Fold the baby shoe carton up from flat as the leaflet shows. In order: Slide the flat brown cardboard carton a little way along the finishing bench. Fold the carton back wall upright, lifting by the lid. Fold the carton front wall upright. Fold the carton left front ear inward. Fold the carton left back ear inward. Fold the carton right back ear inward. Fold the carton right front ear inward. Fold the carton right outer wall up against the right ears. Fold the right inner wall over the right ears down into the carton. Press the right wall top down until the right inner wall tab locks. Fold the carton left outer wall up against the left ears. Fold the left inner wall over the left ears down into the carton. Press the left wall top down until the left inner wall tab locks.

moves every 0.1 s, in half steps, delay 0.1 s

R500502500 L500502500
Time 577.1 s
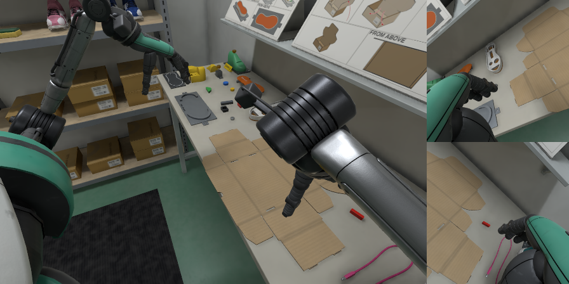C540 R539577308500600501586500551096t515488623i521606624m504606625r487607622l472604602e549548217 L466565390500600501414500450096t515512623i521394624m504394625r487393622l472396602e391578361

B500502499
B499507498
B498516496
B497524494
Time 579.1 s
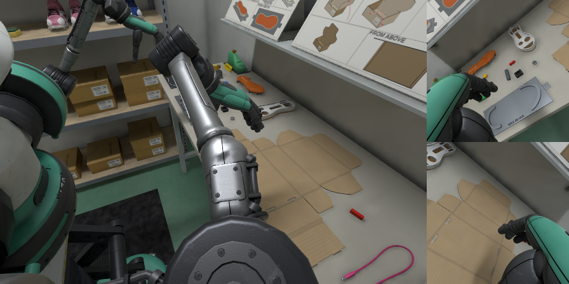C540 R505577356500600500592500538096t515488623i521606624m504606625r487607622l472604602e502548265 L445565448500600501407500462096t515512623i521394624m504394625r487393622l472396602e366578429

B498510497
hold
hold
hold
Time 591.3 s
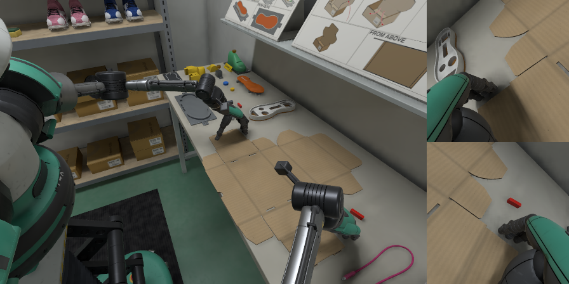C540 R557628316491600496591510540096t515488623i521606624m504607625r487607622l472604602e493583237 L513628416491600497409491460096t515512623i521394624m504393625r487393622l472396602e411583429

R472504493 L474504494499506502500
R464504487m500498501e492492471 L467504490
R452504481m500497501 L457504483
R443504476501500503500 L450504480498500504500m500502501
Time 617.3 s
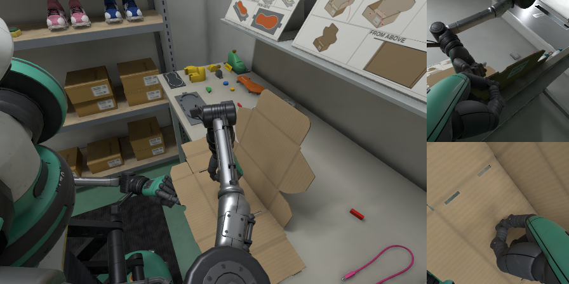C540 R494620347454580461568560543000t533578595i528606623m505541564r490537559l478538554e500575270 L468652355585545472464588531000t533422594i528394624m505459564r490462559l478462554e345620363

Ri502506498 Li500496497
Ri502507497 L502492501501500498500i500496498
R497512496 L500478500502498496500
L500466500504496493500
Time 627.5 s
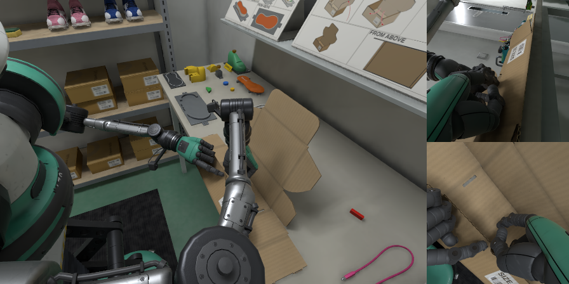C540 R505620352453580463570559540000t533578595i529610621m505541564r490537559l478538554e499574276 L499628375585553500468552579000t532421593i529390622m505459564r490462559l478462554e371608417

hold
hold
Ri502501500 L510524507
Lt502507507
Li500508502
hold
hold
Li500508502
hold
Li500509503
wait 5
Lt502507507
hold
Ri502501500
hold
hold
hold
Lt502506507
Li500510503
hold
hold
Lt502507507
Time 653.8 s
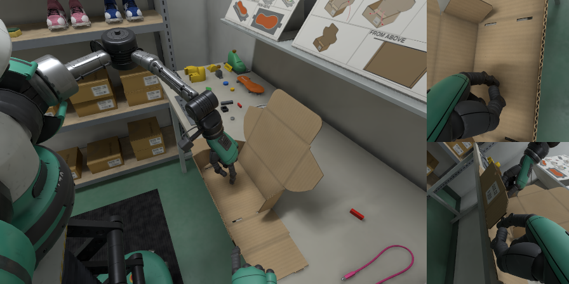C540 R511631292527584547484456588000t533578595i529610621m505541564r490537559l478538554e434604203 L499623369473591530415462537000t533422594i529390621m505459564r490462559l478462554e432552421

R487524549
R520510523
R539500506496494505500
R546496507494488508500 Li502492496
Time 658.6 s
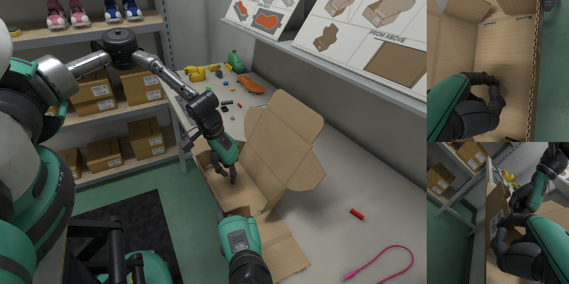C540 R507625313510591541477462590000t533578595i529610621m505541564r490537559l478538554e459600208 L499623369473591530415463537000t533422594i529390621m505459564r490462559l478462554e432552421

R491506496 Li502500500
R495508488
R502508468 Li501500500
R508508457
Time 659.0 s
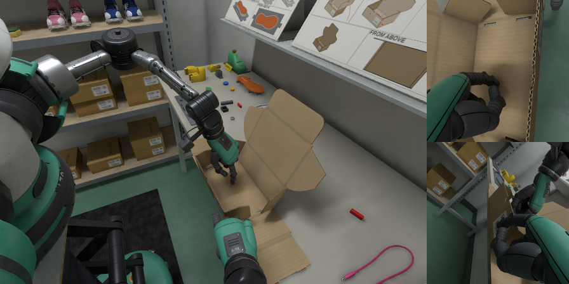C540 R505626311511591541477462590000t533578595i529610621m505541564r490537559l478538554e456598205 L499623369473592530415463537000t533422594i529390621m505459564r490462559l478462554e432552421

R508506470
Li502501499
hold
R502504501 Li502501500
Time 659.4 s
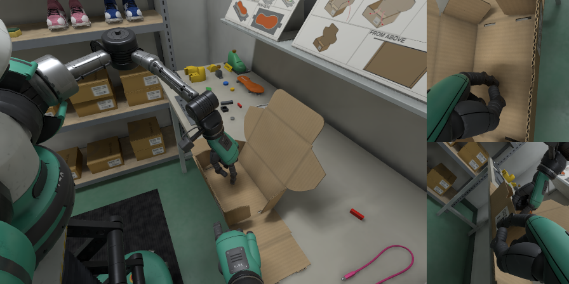C540 R506626306511590541477462589000t533578595i529610621m505541564r490537559l478538554e455597204 L499623369473591530415463537000t533422594i529390621m505459564r490462559l478462554e432552421

Li502500500
R499506488507506495500 Li502499500
R498510477515516487500 Li502500501
R497516470520520481500
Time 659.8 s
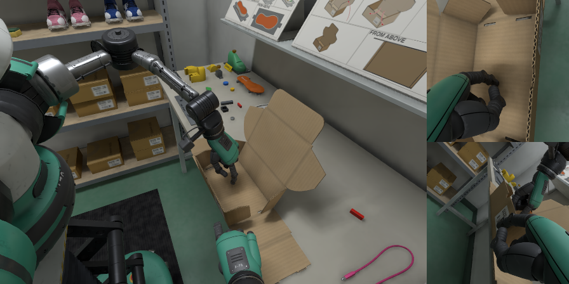C540 R506626305514589544478460589000t533578595i529610621m505540564r490537559l478538554e449598202 L500623369473591530415463537000t533422594i529390620m505459564r490462559l478462554e432552421

R499518470521522479500 Li501502501
R500522473521522479500 Li501501500
R501524476521522479500
R499526479519522478500
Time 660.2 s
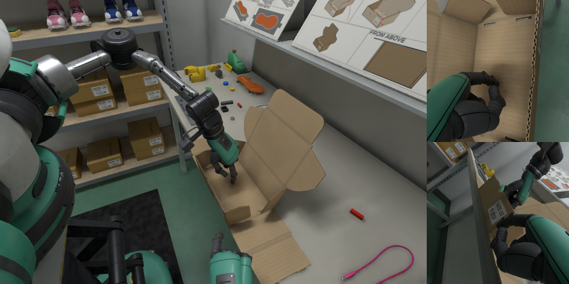C540 R507629299533578553485449585000t533578595i529610621m505541564r490537559l478538554e429605204 L499623369473591530415463537000t533422594i529390621m505459564r490462559l478462554e432552421

R500530482519522478500 Li501501501
R501538485521520479500
R501546485521520479500
R502554487521522479500
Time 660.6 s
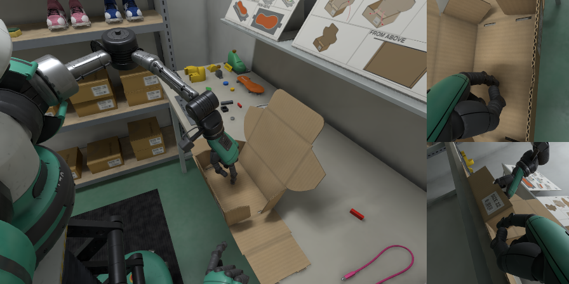C540 R507635295552564557489439579000t533578595i529610621m505541564r490537559l478538554e411614215 L499623369473591530415463537000t533422594i528390621m505459564r490462559l478462554e432552421

R504558491519522478500 Li502502500
R515550505516518481500
R531536519513514486500
R543518530508508493500e531528533 Li502502501
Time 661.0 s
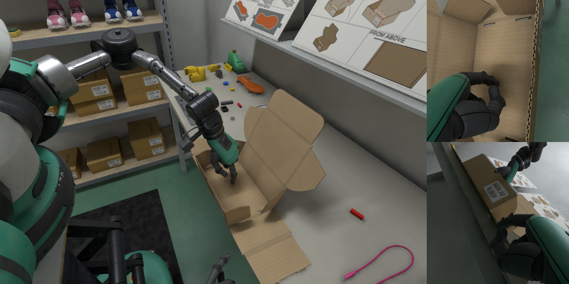C540 R511645295569547555491430571000t533578595i529610621m505540564r490537559l478538554e403622232 L499623369473591530415463537000t533422594i529390621m505459564r490462559l478462554e432552421

R547504532 Li502503501
R535490519
R519482507 Li502502501
R507476499 Li501502501
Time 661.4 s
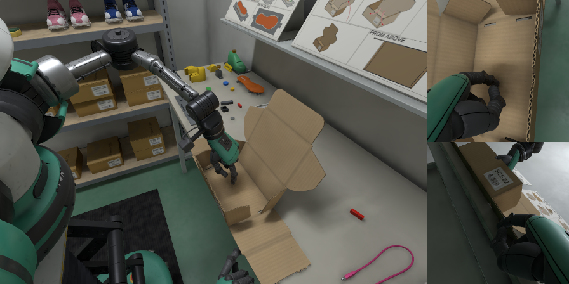C540 R517644299570545555491429570000t533578595i529609621m505541564r490537559l478538554e409625233 L500623369473591530415463537000t533422594i529390621m505459564r490462559l478462554e432552421

R505472498
R509464495498494504500
R515454492497486505500
R517448493496480507500i499502499
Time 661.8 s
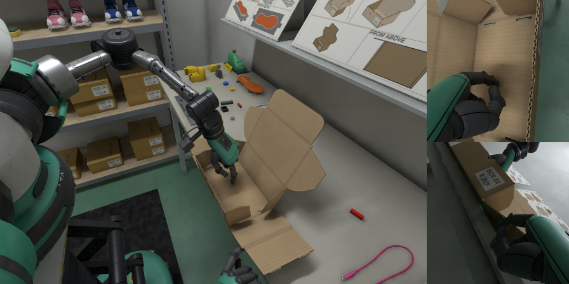C540 R519637298568547556490430571000t533578595i529608622m505541564r490537559l478538554e413623228 L499623369473591530415463537000t533422594i529390621m505459564r490462559l478462554e432552421

R516448499497478510500i499503499e563478444
R516450503494476513500
R520454505492472516500 Li502502501
R518458509489470519500i499503499
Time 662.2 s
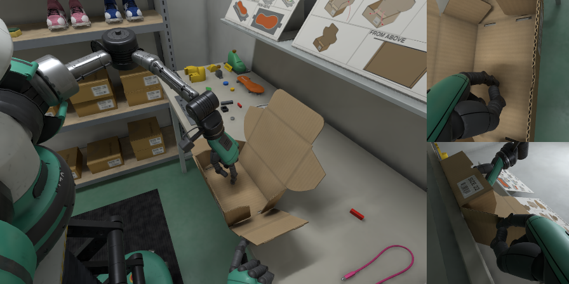C540 R521626298555553565483432571000t533578595i529609622m505541564r490537559l478538554e428618217 L500623369473591530415463537000t533422594i529390621m505459564r490462559l478462554e432552421

R519460511489468519500
R516458517489468519500
R515460520489470519500
R513464524488472521500
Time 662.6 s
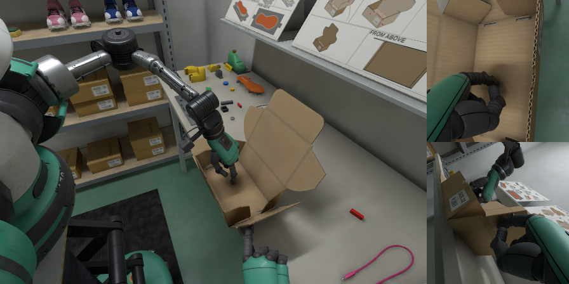C540 R524618302532564570476434572000t533578595i528610621m505541564r490537559l478538554e447611212 L500623369473591530415463537000t533422594i529390621m505459564r490462559l478462554e432552421

R512470526487472522500i501503499e588460503
R510476529486474524500
R508482529484476523500
R507484532484476523500i500501500
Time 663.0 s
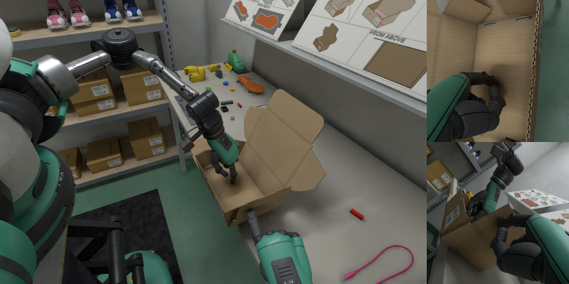C540 R525612307508574567472437573000t533578595i529611621m505541564r490537559l478538554e464605215 L500623369473591530415463537000t533422594i529390622m505459564r490462559l478462554e432552421

R508486533484476523500i500501500
R507488535486476524500
R506490534486478524500i500502499
R503494526490486515500
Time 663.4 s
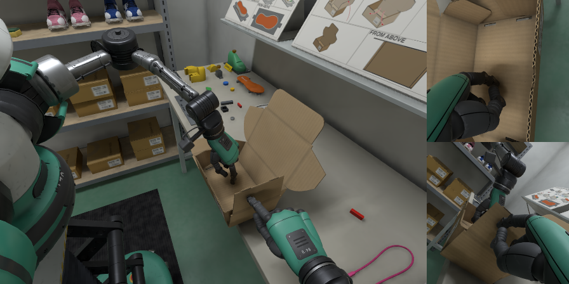C540 R525609313484580558470440574000t533578595i529611621m505541564r490537559l478538554e477602226 L500623369473591530415463537000t533422594i529390622m505459564r490462559l478462554e432552421

R503498512495494506500
Ri500501500 Li501501501
Ri501500500
hold
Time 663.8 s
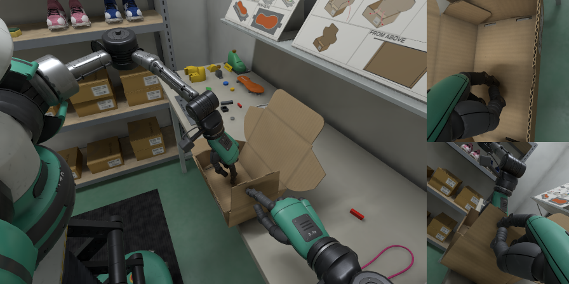C540 R525608315477581554469441575000t533578595i529612621m505541564r490537559l478538554e479602228 L500623369473592530415463537000t533422594i529390622m505459564r490462559l478462554e432552421

Ri501501499 Li501502500
Ri499498501
Rt500496505m500499502
Rt498477521i496496502m500497517r500498508l500499502 Li502501500
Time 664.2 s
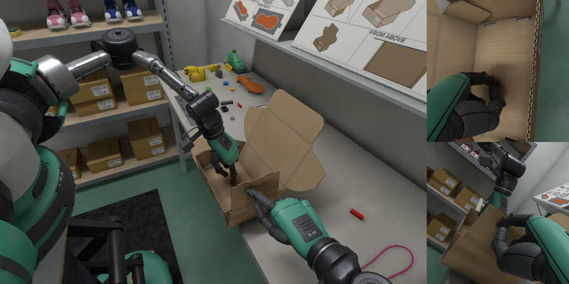C540 R525608315477581554469441575000t533576597i529610622m506540565r490537559l478538554e479602228 L500623369473592530415463537000t533422594i529390621m505459564r490462559l478462554e432552421

Rt492450530i494496502m499519548r499505539l501496521
Rt488427525i494495503m499549557r497540561l498514547
Rt487438512i497497502m499561542r495569551l494552550
Rt489455499i497499501m499544515r496564524l493567527
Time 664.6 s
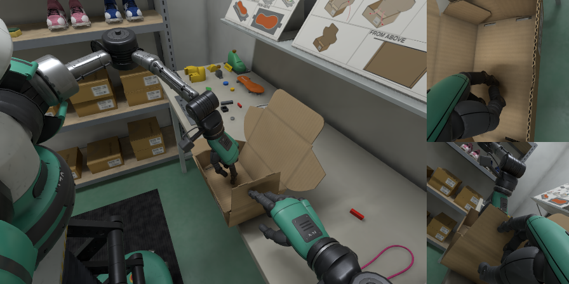C540 R525608315477581554469441575068t522510628i523606624m504580625r487570620l476550602e479602228 L499623369473591530415463537000t533422594i529390621m505459564r490462559l478462554e432552421

Rt493478495m500522501r501536502l496553501
Rm500512499r501512498
Rm500508499l500508496
Rl500503498 Li501501501
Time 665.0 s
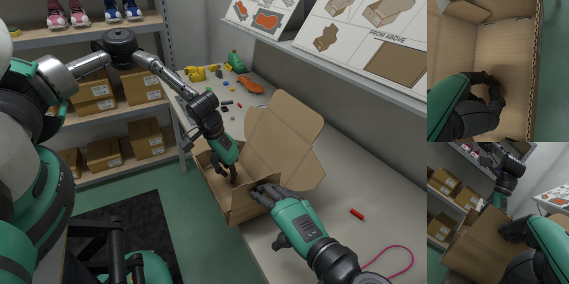C540 R525608315477581554469441575096t515489623i521605624m504605626r487606622l472602603e479602228 L500623369473591530415463537000t533422594i529390621m505459564r490462559l478462554e432552421

hold
Rt500499500
hold
Ri500501499
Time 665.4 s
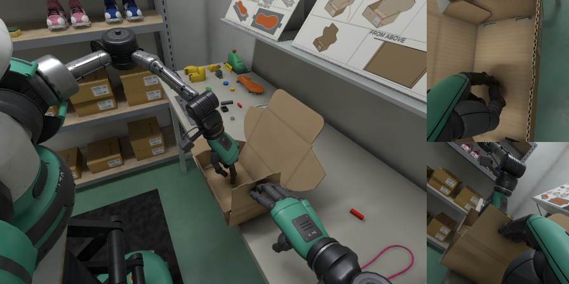C540 R525608315477581554469441575096t515487623i521605624m504606625r487607622l472602604e479602228 L499623369473591530415463537000t533422594i529390622m505459564r490462559l478462554e432552421

Li502501500
hold
R506502487i500501500m500501500
R515500469
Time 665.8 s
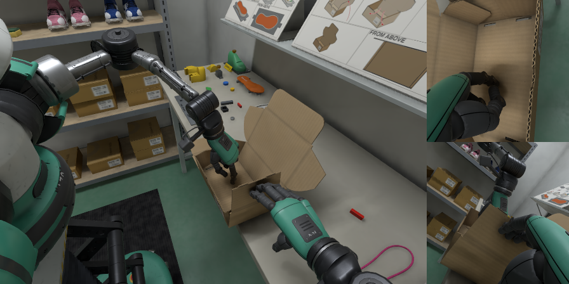C540 R525608313477581554469441575096t515488623i521606624m504606625r487607622l472602604e479601228 L500623369473592530415463537000t533422594i529390621m505459564r490462559l478462554e432552421

R520502454i500498501
R523506449i500499500
R521512452
R519516460i500501500
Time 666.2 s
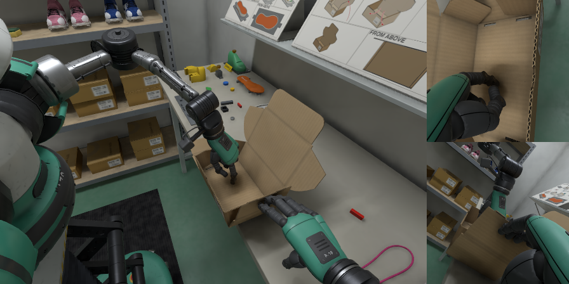C540 R529609305477581555469441575096t515488623i521605624m504606625r487607622l472602604e478600225 L500623369473591530415463537000t533422594i529390621m505459564r490462559l478462554e432552421

R512516475e502490492 L494506504
L494494504
L492462512504500506500
L491426522503498504500i500501501
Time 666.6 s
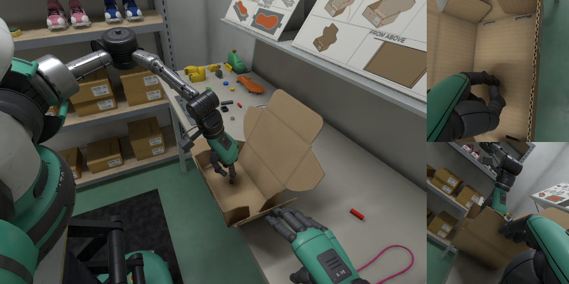C540 R531610301477581555469441575096t515488623i521606624m504606625r487607622l472602604e478599224 L499621370471590531416460537000t533422594i530391622m505459564r490462559l478462554e432551421

L486410533497492501500i499500500
L482416538490484502500i498499500
L481430540483478503500e448478528
L482440538479474501500
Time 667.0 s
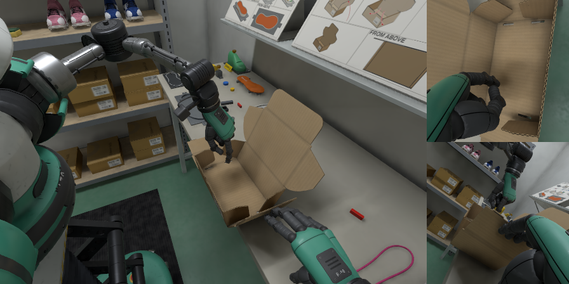C540 R530610302477581554469441575096t515488623i521606624m504606625r487607622l472602604e478599224 L494602377467592520412463530000t533422594i529390622m505459564r490462559l478462554e423545426

L482450536477472502500
L482454533475470501500
L484460528475470501500
L489464523476472499500
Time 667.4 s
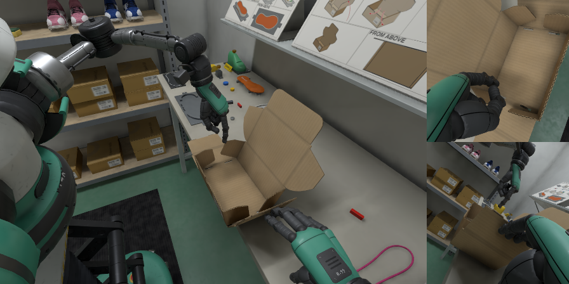C540 R531610302477581554469441575096t515488623i521606624m504606625r487607622l472602604e478599224 L491594382466594499408466519000t533422594i529390622m505459564r490462559l478462554e413546431

L500468522477472502500
L511472523477470502500
L525474526475470501500
L537476529476472499500
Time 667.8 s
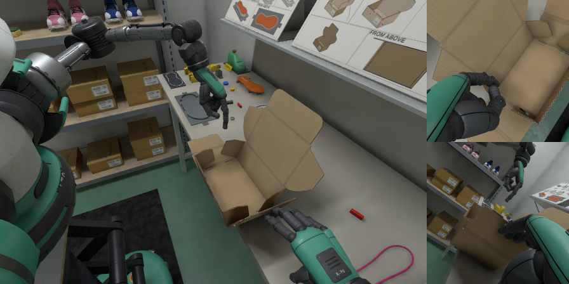C540 R531610301477581554469441575096t515488623i521606624m504606625r487607622l472602604e478599224 L493587386468592477405468505000t533422594i529390622m505459564r490462559l478462554e408547433

R500502500 L550480529476472499500e511498496
L557482525478472500500
L544488519484478501500
L521498508491490500500
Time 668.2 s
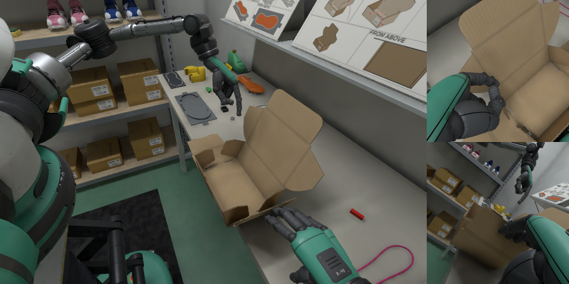C540 R531610301477581554469441575096t515488623i521606624m504606625r487607622l472602604e478599224 L503583391473587458406468493000t533422594i529390622m505459564r490462559l478462554e411547432

hold
hold
hold
hold
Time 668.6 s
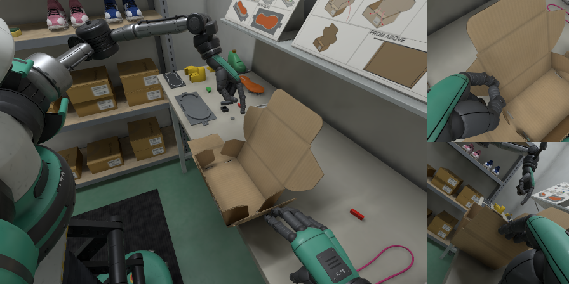C540 R531610301477581554469441575096t515488623i521606624m504606625r487607622l472602604e478599224 L504583391474586456406468493000t533422594i529390622m505459564r490462559l478462554e411547432

hold
R498500499 L496500500
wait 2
R498502499
hold
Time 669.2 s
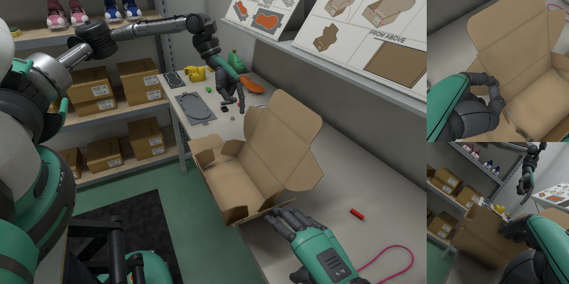C540 R530610301477581554469441575096t515488623i521606624m504606625r487607622l472602604e478599224 L503582391474586456405468493000t533422594i529390622m505459564r490462559l478462554e411547432

hold
Lt500503504m500501502
Lt498520520i497502501m500501517r500502505l500501502
Lt493546530i495503502m499484546r499498536l502504518
Lt488570526i493505503m499456557r496466560l499489545
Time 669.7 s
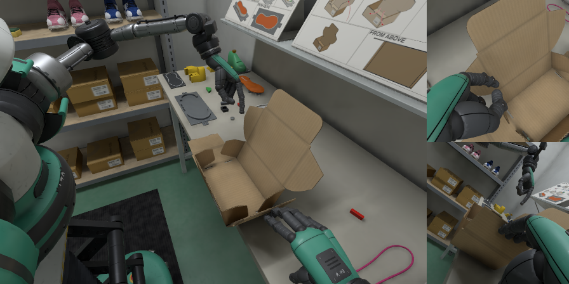C540 R530610301477581554469441575096t515488623i521606624m504606625r487607622l472602604e478599224 L503582391474586456406468493012t529451619i525391623m505456596r490466580l480467565e411547432

Lt487566512i495503502m499436542r497436555l493453551
Lt488548500m499448517r498438528l492431529
Lt493525495l497449506
Lt496511497m500490499r500484498l499474493
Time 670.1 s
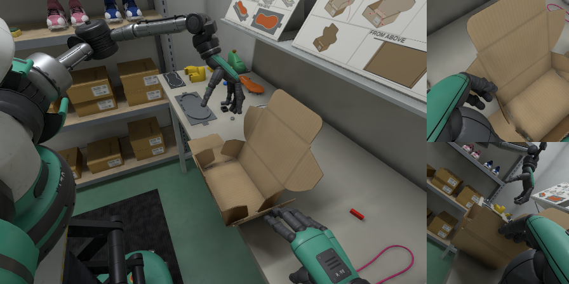C540 R530610301477581554469441575096t515488623i521606624m504606625r487607622l472602604e478599224 L503582391474586456406468493096t517508624i521394624m504397626r487402623l472405607e411547432

Lr500491498l500491495
hold
Le502508501
L501502498e508528502
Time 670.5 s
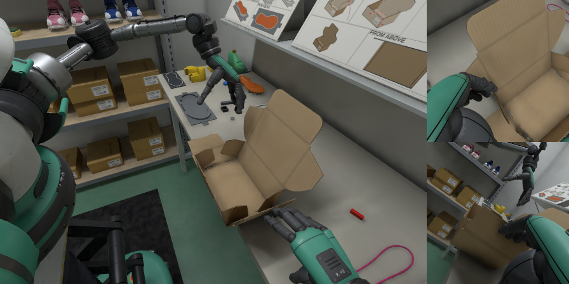C540 R530610301477581554469441575096t515488623i521606624m504606625r487607622l472602604e478599224 L503582391474586456405468493096t515512623i521394624m504394625r487393621l473399604e411548432

Le513544502
L500500500e513546500
Le514548498
L498502499e515550496
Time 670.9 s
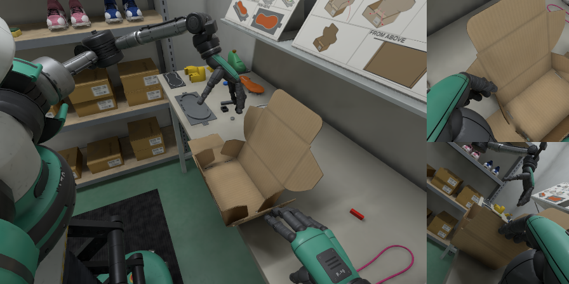C540 R530610301477581554469441575096t515488623i521606624m504606625r487607622l472602604e478599224 L503582391474586456406468492096t515512623i521394624m504394625r487393621l473399604e413557432

L501502498e517552493
Le519552489
L500500500501500498500e520554485
Le521554484
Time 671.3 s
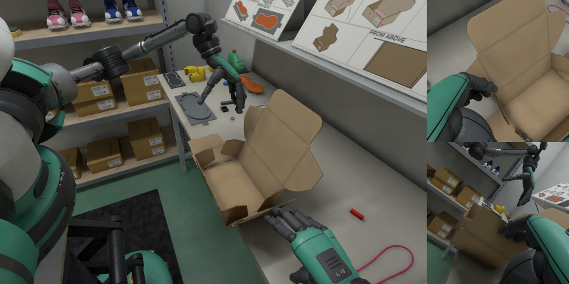C540 R530610301477581554469441575096t515488623i521606624m504606625r487607622l472602604e478599224 L503582391475586456405468492096t515512623i521394624m504394625r487393621l473399604e417568430

Le526554479
L501502498e531554473
Le532554467
Le532550467
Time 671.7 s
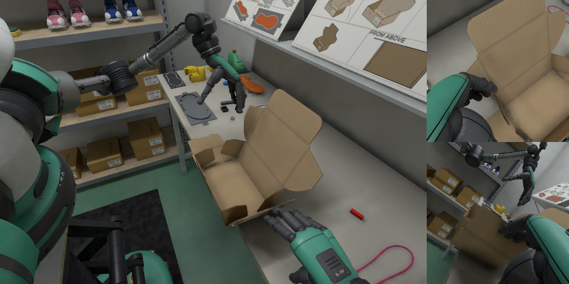C540 R530610301477581554469441575096t515488623i521606624m504606625r487607622l472602604e478599224 L503582391475586456405468492096t515512623i521394624m504394625r487393621l473399604e422579425

hold
L500502500
hold
hold
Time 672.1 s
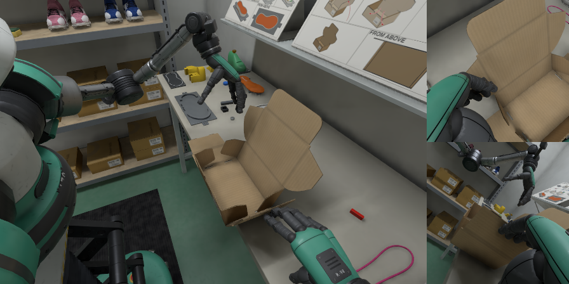C540 R530610301477581554469441575096t515488623i521606624m504606625r487607622l472602604e478599224 L503582391475586456406468492096t515512623i521394624m504394625r487393621l473399604e424583423

L510498512496494500500t500499500i500504501m500501500r500502500l500502501
L523496522488486501500t500495501i500509501m500505500r500506500l500505503
L531496528484482501500t500494501l500505503
L534496526485482499500t500491501i500506500m500505500r500505500l499504502
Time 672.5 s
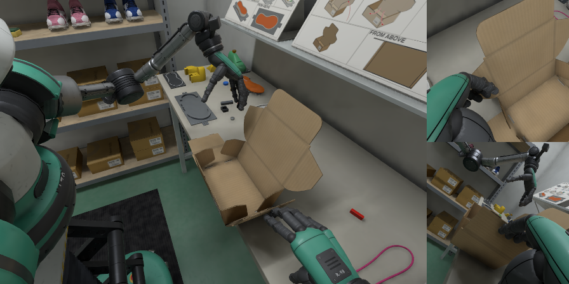C540 R530610301477581554469441575096t515488623i521606624m504606625r487607622l472602604e478599224 L507581394477583449407467487093t515508624i521403625m504398625r487398621l473404606e425582422

L537496525485482499500i500505500m500505500r500506500l500504502
L538498523485482499500t500494500i500506500m500505500r500506500l500505502
L539502521485482499500t500495500i500505500m500505500r500506500
L541502520485482499500t500495500i500505500m500505500r500506500l500504501
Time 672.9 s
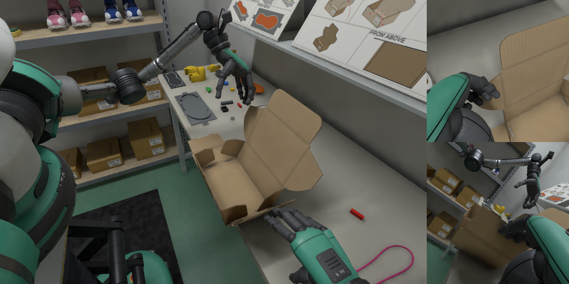C540 R530610301477581554469441575096t515488623i521606624m504606625r487607622l472602604e478599224 L516580399486576437409465479077t515499624i521410625m504404625r488406621l473410609e428581421

L544504519485482499500t500495500i500506500m500505500r500506500l500504500
L545504517485482499500t500495500i500506500m500505500r500506500l500504500
L549508513484482501500t500495500i500505500m500505500r500505500l500504500
L552510512484482501500t500495500i500505500m500505500r500506500l500505500
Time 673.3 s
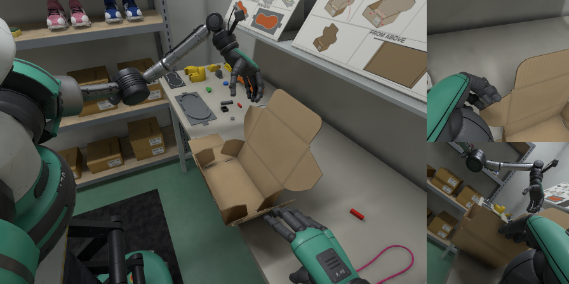C540 R530610301477581554469441575096t515488623i521606624m504606625r487607622l472602604e478599224 L524581402493569428411462473066t515494624i521416625m504410625r488412621l473415609e433580418

L556512509485482499500t500495500i500505500m500505500r500505500l500505500
L555512507487484498500t500495500i500505500m500505500r500505500l500504500
R500502500 L537512498491490500500t500495500i500505500m500505500r500505500l500504500
L514514489t500496500i500505500m500505500r500505500l500505500
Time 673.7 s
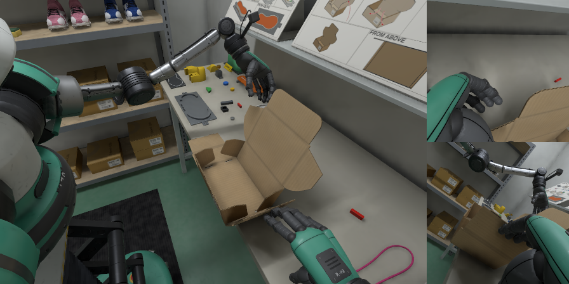C540 R530610301477581554469441575096t515488623i521606624m504606625r487607622l472602604e478599224 L535583402500562421415459468053t515487624i521423625m504416625r488419621l473422609e438578413

L501514485500498500500t500496500i500505500m500505500r500505500
L498514486t500496500i500505500m500505500r500505500l500505500
L498514486t500496500i500505500m500505500r500505500l500505500
L499514484t500496500i500505500m500505500r500505500l500505500
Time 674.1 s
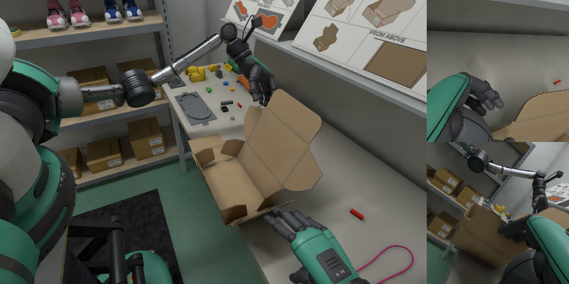C540 R530610301477581554469441575096t515488623i521606624m504606625r487607622l472602604e478599224 L535585399500562422415459467043t515483624i521428625m504422625r488425621l472427609e437580413

L499514484t500496500i500505500m500505500r500505500l500505500
L499514484t500496500i500505500m500505500r500505500l500505500
L498512486t500496500i500505500m500505500r500504500l500505500
L499512484t500495500i500505500m500505500r500505500l500505500
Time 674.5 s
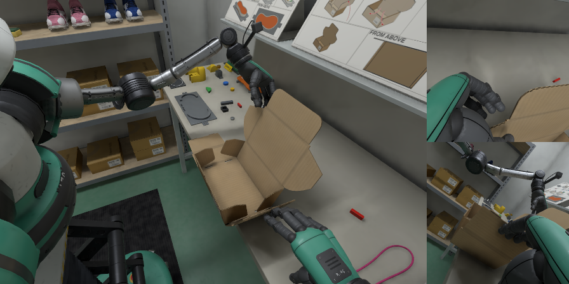C540 R530610301477581554469441575096t515488623i521606624m504606625r487607622l472602604e478599224 L535587396500562422415459467033t515479624i521434625m504428625r488431621l472433609e437583413

L501514485t500495500i500505500m500505500r500504500l500505500
L501514485t500495500i500505500m500505500r500504500l500505500
L498514486t500495500i500505500m500505500r500504500l500505500
L498514486t500495500i500505500m500505500r500504500l500505500
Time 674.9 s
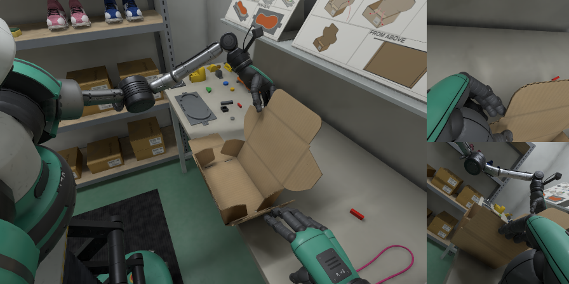C540 R530610301477581554469441575096t515488623i521606624m504606625r487607622l472602604e478599224 L535590393500562422415459467021t515473624i521440625m504434625r488436621l472440609e436585412

L498514486t500495500i500505500m500505500r500504500l500506500
L501512485t500495500i500505500m500505500r500505500l500506500
Lt500495500i500506500m500505500r500504500
L500506496t499495500m500505500r500505500
